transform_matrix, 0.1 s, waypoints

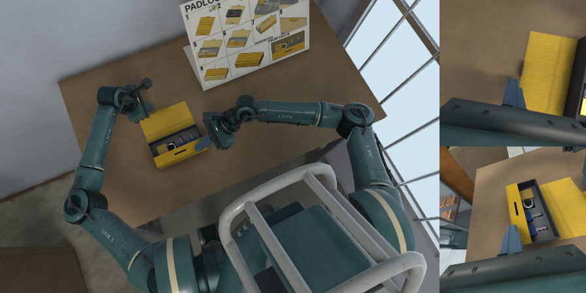R 403 106 49, -17 71 -68, 98 19 -5, 0. L 585 241 23, 17 -34 -92, -98 -17 -12, 0. Base. Camera 103 127 1030, 28 -8 -96, -24 -97 1
right matrix: -0.095 0.980 -0.172 0.403 0.674 0.191 0.713 0.106 0.732 -0.048 -0.679 0.049; gripper: 0.000
left matrix: 0.120 -0.978 0.171 0.585 -0.924 -0.173 -0.342 0.241 0.364 -0.117 -0.924 0.023; gripper: 0.000
base: 0.000 0.000 0.000

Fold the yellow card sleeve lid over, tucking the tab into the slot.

right matrix: -0.097 0.981 -0.168 0.402 0.682 0.189 0.706 0.105 0.724 -0.046 -0.688 0.045; gripper: 0.001
left matrix: 0.126 -0.976 0.180 0.580 -0.921 -0.182 -0.345 0.240 0.370 -0.122 -0.921 0.014
